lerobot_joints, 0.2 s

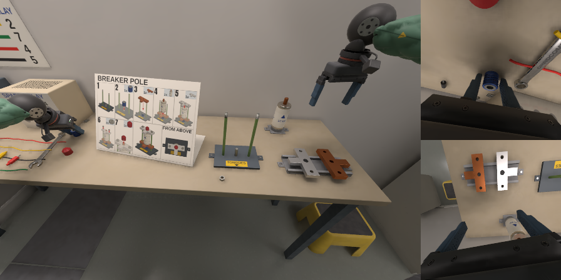R joints 129 77 -111 119 -74 101 -138, 595 -458 213, 0 0 -100, 0 100 0, 110. L joints 114 78 -121 108 76 -55 35, 772 559 19, 50 -1 -87, 0 100 -1, 40. Torso joints 484. Camera 143 -7 453, 76 -7 -64, -9 -100 0
{"right_j1.pos": 128.7, "right_j2.pos": 76.6, "right_j3.pos": -110.8, "right_j4.pos": 119.0, "right_j5.pos": -74.4, "right_j6.pos": 100.5, "right_j7.pos": -137.7, "right_grip.pos": 100, "left_j1.pos": 114.4, "left_j2.pos": 77.8, "left_j3.pos": -121.2, "left_j4.pos": 107.9, "left_j5.pos": 75.9, "left_j6.pos": -55.4, "left_j7.pos": 35.2, "left_grip.pos": 36, "t1.pos": 484.2}

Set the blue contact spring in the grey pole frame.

{"right_j1.pos": 128.7, "right_j2.pos": 76.6, "right_j3.pos": -110.8, "right_j4.pos": 119.0, "right_j5.pos": -74.4, "right_j6.pos": 100.5, "right_j7.pos": -137.7, "right_grip.pos": 100, "left_j1.pos": 114.4, "left_j2.pos": 77.8, "left_j3.pos": -121.2, "left_j4.pos": 107.9, "left_j5.pos": 75.9, "left_j6.pos": -55.4, "left_j7.pos": 35.2, "left_grip.pos": 7, "t1.pos": 484.2}
